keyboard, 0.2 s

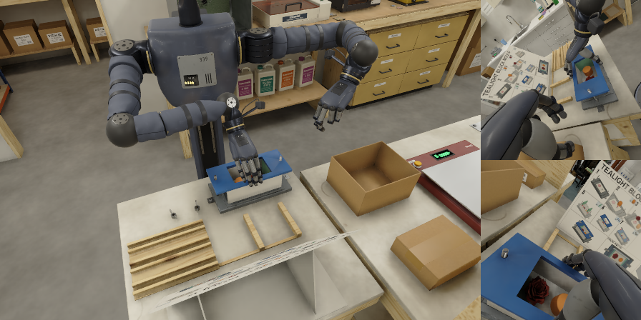R 9 682 715, 8 100 2, 36 -1 -93, 96, tips 15 -16 121, 21 110 122, 4 109 125, -12 109 121, -28 100 104. L 246 550 775, 0 100 0, 76 0 65, 37, tips 15 -21 125, 23 -73 125, 6 -73 125, -10 -40 66, -22 -39 60. Base. Camera 774, -3 67 74, 100 4 0

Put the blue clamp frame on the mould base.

R> r1 thumb 0 -4 -1 index 0 3 -2 middle 0 4 -2 ring 0 4 -2 little 0 3 -2 L> a5 s1 x1
